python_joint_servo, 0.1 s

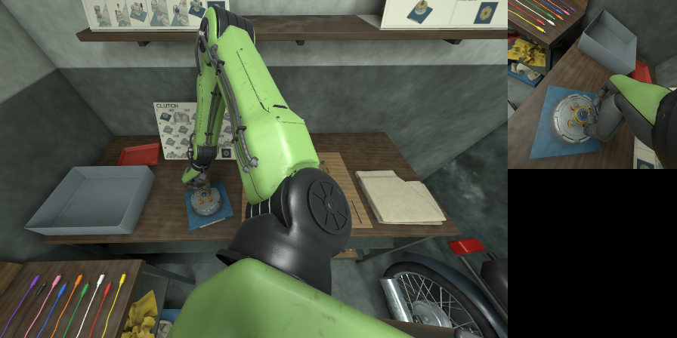R joints -59 135 115 -14 117, 419 -310 141, -21 -8 -97, 91 33 -23, 9, tips 17 30 107, 17 65 108, 7 43 68, -10 42 59. Torso joints 831. Base. Head -66 52. Camera 80 -68 729, 25 -56 -79, -91 -41 0
arm.servo_j([-1.038, 2.349, 2.013, -0.246, 2.037])
arm.gripper.move(0.009)
arm.move_thumb(0.017, 0.030, 0.107)
arm.move_index(0.017, 0.065, 0.108)
arm.move_middle(0.007, 0.043, 0.068)
arm.move_ring(-0.010, 0.042, 0.059)
torso.move(0.831)
base.move(0.000, 0.000, 0.000)
head.move(-1.153, 0.909)

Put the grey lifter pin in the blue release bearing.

arm.servo_j([-1.049, 2.361, 2.009, -0.248, 2.048])
arm.move_index(0.017, 0.064, 0.108)
arm.move_middle(0.006, 0.043, 0.073)
arm.move_ring(-0.010, 0.041, 0.064)
torso.move(0.859)
